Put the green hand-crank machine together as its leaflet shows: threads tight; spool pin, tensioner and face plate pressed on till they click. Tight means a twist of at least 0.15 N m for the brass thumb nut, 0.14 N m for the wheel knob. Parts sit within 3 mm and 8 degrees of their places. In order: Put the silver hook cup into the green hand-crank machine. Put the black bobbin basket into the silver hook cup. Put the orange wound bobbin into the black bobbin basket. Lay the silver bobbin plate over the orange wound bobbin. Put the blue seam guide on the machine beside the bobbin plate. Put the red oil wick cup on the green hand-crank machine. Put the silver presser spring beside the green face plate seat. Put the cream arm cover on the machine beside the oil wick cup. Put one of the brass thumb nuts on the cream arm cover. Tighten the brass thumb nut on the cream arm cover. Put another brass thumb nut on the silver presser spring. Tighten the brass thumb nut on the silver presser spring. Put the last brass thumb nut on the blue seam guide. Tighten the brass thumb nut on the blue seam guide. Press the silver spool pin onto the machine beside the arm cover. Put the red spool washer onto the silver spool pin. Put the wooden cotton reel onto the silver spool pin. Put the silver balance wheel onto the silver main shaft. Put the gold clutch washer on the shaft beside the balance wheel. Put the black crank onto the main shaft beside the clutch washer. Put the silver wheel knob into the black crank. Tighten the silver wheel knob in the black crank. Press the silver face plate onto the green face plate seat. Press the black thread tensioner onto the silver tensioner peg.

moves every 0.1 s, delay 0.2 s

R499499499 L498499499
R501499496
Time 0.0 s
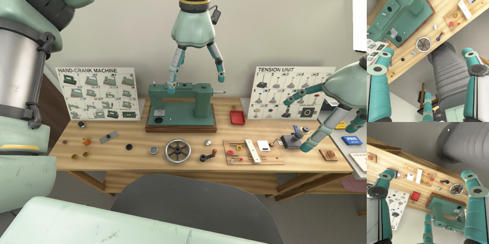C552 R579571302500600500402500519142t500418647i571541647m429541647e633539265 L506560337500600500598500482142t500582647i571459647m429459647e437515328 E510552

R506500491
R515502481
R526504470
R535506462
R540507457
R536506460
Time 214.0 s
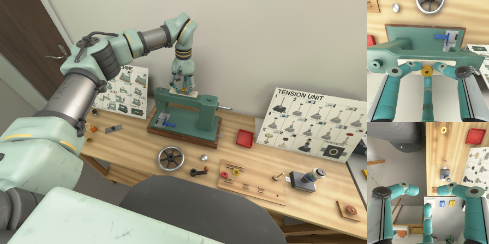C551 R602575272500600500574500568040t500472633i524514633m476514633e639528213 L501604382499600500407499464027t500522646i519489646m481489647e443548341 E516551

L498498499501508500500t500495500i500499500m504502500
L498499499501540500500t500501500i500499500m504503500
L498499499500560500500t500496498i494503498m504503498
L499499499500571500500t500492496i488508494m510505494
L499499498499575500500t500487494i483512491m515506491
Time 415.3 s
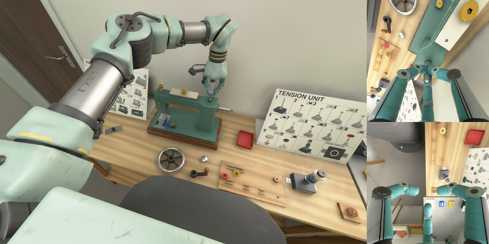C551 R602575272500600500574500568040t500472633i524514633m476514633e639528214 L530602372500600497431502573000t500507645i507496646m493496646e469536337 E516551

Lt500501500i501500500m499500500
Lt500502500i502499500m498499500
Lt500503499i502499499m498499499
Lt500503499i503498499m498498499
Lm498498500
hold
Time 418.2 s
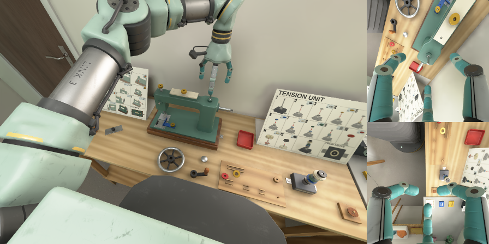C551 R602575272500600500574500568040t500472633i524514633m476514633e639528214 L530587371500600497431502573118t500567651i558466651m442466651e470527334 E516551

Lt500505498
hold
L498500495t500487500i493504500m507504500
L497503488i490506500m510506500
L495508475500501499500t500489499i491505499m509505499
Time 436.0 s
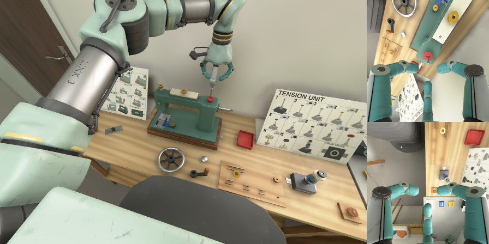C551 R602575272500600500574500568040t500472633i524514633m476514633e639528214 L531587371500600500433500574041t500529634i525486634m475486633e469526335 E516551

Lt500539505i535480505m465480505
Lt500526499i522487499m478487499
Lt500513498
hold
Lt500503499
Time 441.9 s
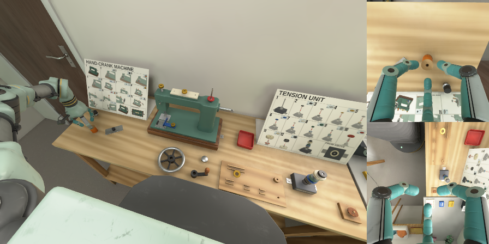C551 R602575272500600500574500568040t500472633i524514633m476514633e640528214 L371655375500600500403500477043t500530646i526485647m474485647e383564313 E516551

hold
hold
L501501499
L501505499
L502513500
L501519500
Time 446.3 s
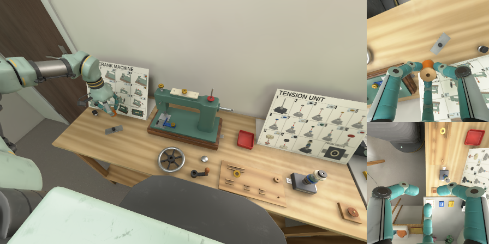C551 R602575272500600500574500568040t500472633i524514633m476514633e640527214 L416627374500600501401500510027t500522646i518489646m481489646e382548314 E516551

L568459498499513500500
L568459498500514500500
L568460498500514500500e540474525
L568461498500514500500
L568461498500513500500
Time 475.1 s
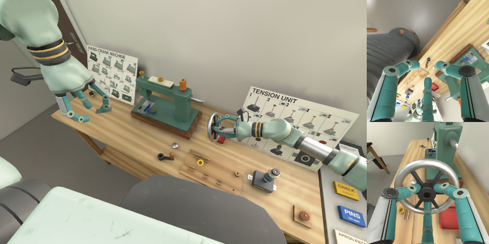C551 R539632349418540541557553562032t500475646i519510646m478512646e620591264 L435575322500600499432501573040t500528646i524486647m476486646e372530295 E516551

R506491509482509517500
R505491509482508517500t499516493i487490492m520486489
R505491509481508517500
R505491509481507517500
R505491509481507518500
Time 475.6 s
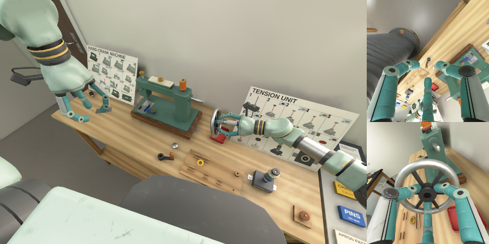C551 R541629353415531543549578539032t500476645i520511646m478513647e618594264 L435575322500600499432501573040t500528646i524486647m476486646e372530295 E516551

R505491509481506518500
R505491509481506518500
R504491509481505517500e491502510
R503491509481505517500e491501510
R503491510481505517500t499514494i484489492e491501511
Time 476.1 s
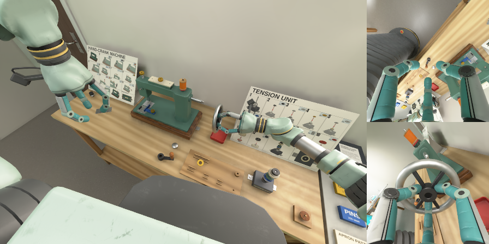C551 R543627357413522544530594513032t500477645i521512646m479514647e616596266 L435575322500600499432501573040t500528646i524486647m476486646e372530295 E516551

R503491510481504518500e490502511
R503491510481504518500
R502491510481503518500
R502491510481502518500
R501491510481502518500
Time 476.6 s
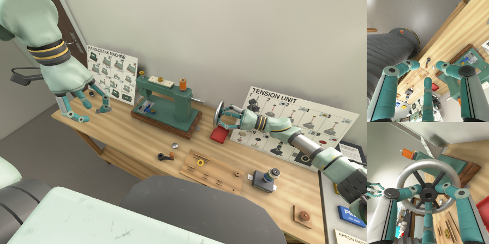C551 R544624362411512544507599486032t500478645i521513646m479514647e613597269 L435575322500600499432501573040t500528646i524486647m476486646e372530295 E516551

R499491511482501517500
R496491512483501515500
R492492512487501511500t499513494m519483488
R489494510492501507500
R490495506496500504500
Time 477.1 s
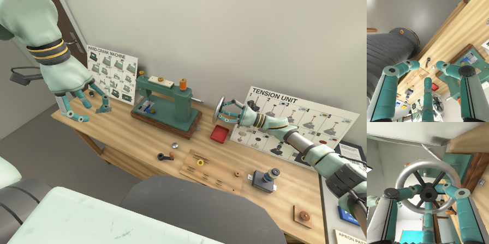C551 R544622366411503545484591462032t500478645i521513647m479514646e608598273 L435575322500600499432501573040t500528646i524486647m476486646e372530295 E516551

R493496503
Rt499513494i482489491
hold
hold
hold
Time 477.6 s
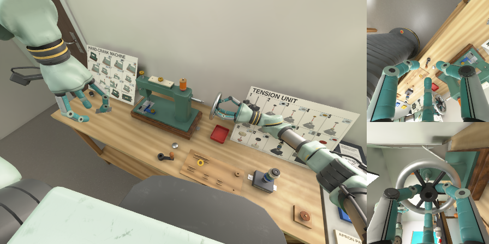C551 R541621370411500545478587455032t500478645i522513647m480514646e605598277 L435575322500600499432501573040t500528646i524486647m476486646e372530295 E516551

hold
hold
Rt499512495m518484489
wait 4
R500496497
hold
Rt499512495i481489491
R500496498500500501500
hold
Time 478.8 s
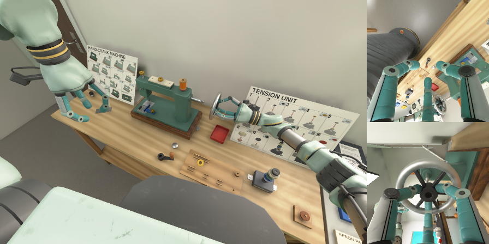C551 R540621370411501545478587455032t500478645i521513647m480513646e605598277 L435575322500600499432501573040t500528646i524486647m476486646e372530295 E516551

hold
R500497498
R498497499
R496497500500500500500
R494496501
R493496501t499512495i481488490
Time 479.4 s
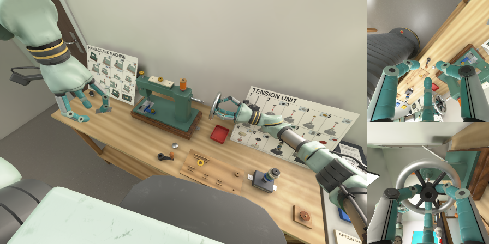C551 R540621370411500545478587455032t500478645i521514647m480513646e605598277 L435575322500600499432501573040t500528646i524486647m476486646e372530295 E516551

R493496501
R493496501
R493496502
R493496502
R493496502500500499500
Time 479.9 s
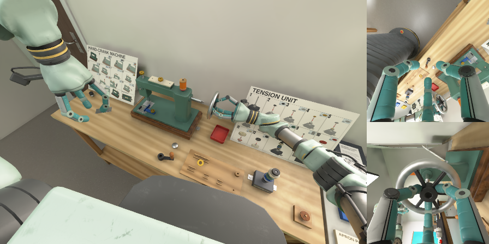C551 R538620371411501545478586455032t500477645i521513646m479513646e603598278 L435575322500600499432501573040t500528646i524486647m476486646e372530295 E516551

R494496501
R494496501
R493495501
R493495502500501500500
R493495502
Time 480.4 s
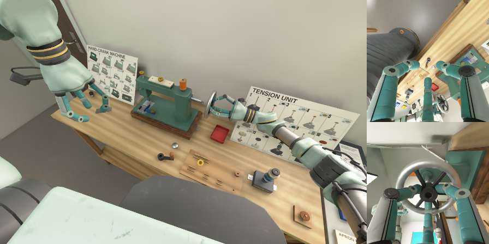C551 R535620372411502545479587455032t500477645i521513646m479513646e602598279 L435575322500600499432501573040t500528646i524486647m476486646e372530295 E516551

R493496501t499511496i480488490
R493496501
R493496501
R494496502
R494496502
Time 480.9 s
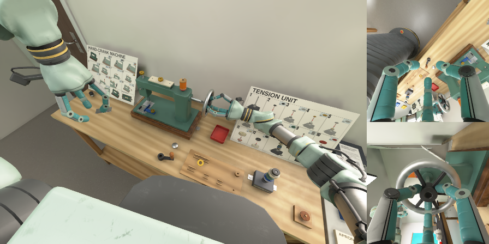C551 R532620374411502545479587455032t500477646i521513646m479513646e600598281 L435575322500600499432501573040t500528646i524486647m476486646e372530295 E516551

R493496502
R493497501
R493497501
R493497501
R493496501t499512495i480488489m520486489
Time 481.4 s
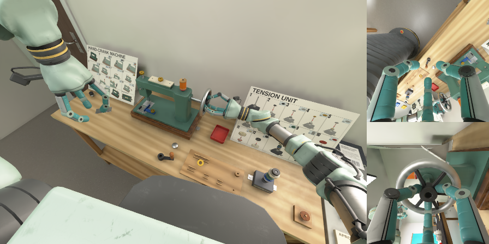C551 R529620375411502545479587455032t500477646i521513646m479513646e598598282 L435575322500600499432501573040t500528646i524486647m476486646e372530295 E516551

R493496501
R493496501
hold
hold
hold
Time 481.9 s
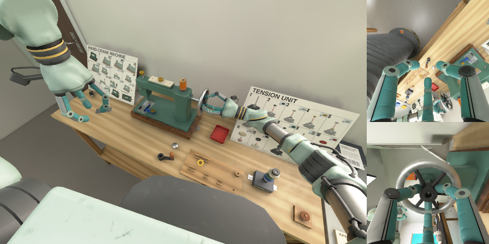C551 R526620377411502545479587455032t500477646i521513646m479513646e596598284 L435575322500600499432501573040t500528646i524486647m476486646e372530295 E516551

R500496498
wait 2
R497496500
R493497501
R487497504
R482497506
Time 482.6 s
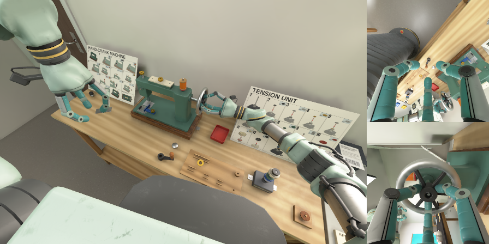C551 R525620377411502546479587455032t500477646i521513646m479513646e595598284 L435575322500600499432501573040t500528646i524486647m476486646e372530295 E516551

R479496508
R479496508
R481496507
R485496505
R490496502
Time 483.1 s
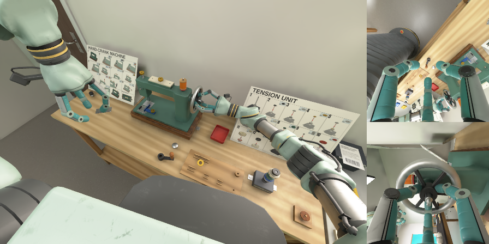C551 R518620381411502545479587455032t500477646i521513646m479513646e589598287 L435575322500600499432501573040t500528646i524486647m476486646e372530295 E516551

R494496501
hold
hold
Rt499511495i480487489m519486489
hold
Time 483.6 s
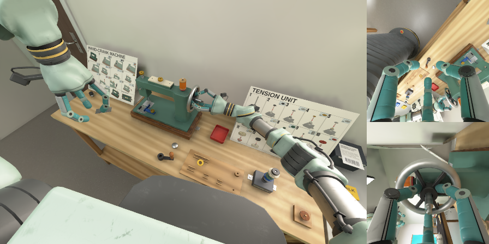C551 R515620382411502545479587455032t500478645i521514646m479513646e585598290 L435575322500600500432500573040t500528646i524486647m476486646e372530295 E516551

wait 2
R498496499
Rt499510496
R499497498
R500498498t499508497i484490492m515489493
Rt500503499i494496498m505496498
Rt500499500i501500500m499500500
Rt500498500i502501500m498501500
Rt500496500i502501500m498501500
R500500498500500499500t500496500i502501500m497501500
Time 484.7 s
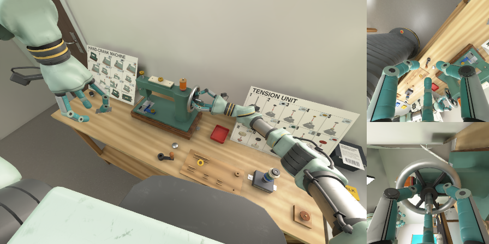C551 R516620382411502545478587455034t500477645i522515646m478515646e585598290 L435575322500600499432501573040t500528646i524486647m476486646e372530295 E516551

Rm498501500
hold
Rt500499501i501500500m499500500
R504499497t500498501i501499500m499500500
R507499495t500497501i502499500m498500500
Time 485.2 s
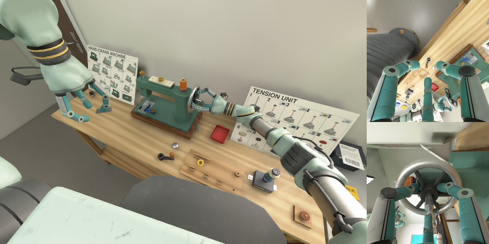C551 R516620383411502545479587455042t500472645i525517647m475516646e585598290 L436575322500600499432501573040t500528646i524486647m476486646e372530295 E516551

R516498490
R526498485
R536498481
R542499478e532497483
R538499480
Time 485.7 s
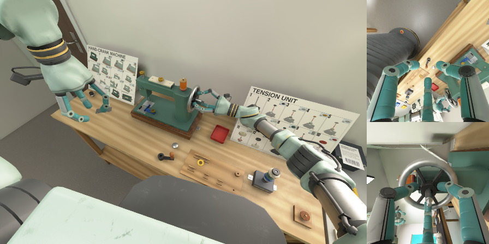C551 R521620380411502546479587455046t500470647i527516647m473516646e589598288 L436575322500600499432501573040t500528646i524486647m476486646e372530295 E516551

R531498483
R519498489
hold
R504498497
hold
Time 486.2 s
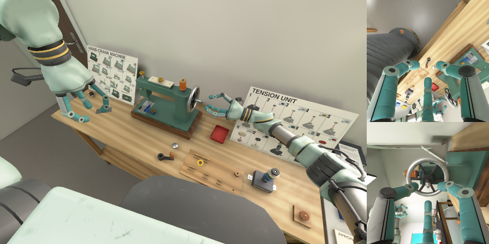C551 R532620374411502546479587455046t500470647i527516647m473516646e600598281 L435575322500600499432500573040t500528646i524486647m476486646e372530296 E516551

hold
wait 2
Rt500497501i502501501m498501501
Rt500485504i513507504m487507504
Rt500469504i528516504m472516504
Rt500456499i537521499m463521499
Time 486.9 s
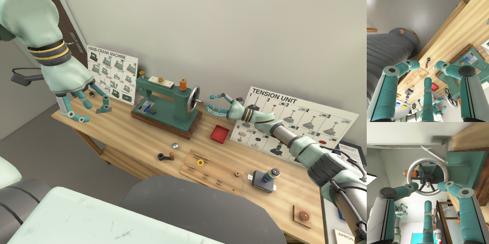C551 R533620374411502545479587455047t500469647i527516647m473516647e601598281 L435575322500600499432501573040t500528646i524486647m476486646e372530296 E516551

Ri531518496m469518496
Rt500480496
Rt500491497
hold
Rt500499499
